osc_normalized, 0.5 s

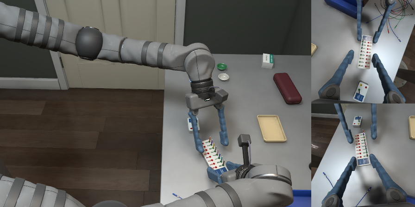R 670 -131 22, -6 67 -74, 100 9 0, 44. L 670 -48 42, 6 -56 -83, -100 -9 -2, 62. Camera 387 -575 779, 15 70 -70, 98 -22 -1

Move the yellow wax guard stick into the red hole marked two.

[0.000, 0.000, 0.000, 0.000, 0.000, 0.000, 0.45, 0.029, 0.001, -0.026, 0.012, -0.001, -0.004, 0.71]
